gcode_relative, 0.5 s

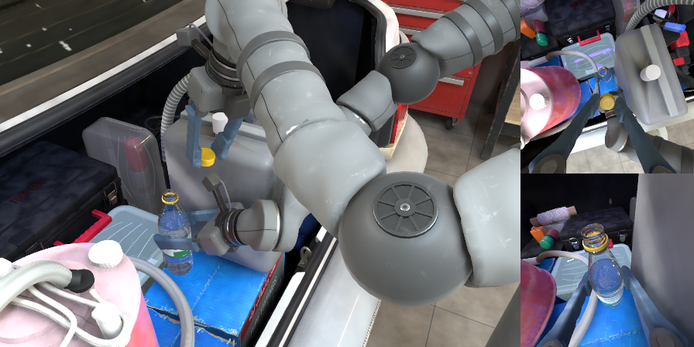R 732 -7 279, 84 -27 -47, -30 -95 1, 54. L 636 25 506, 31 -13 -94, -67 -73 -12, 30. Camera 440 584 922, 15 -77 -62, -98 -19 0

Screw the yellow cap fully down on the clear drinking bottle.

T1 G91 G1 X-13.8 Y9.9 Z2.0 A-5.9 B-6.4 C4.0 S45.2
T2 G91 G1 X18.5 Y5.6 Z-40.2 A-2.0 B1.1 C-0.5 S18.8
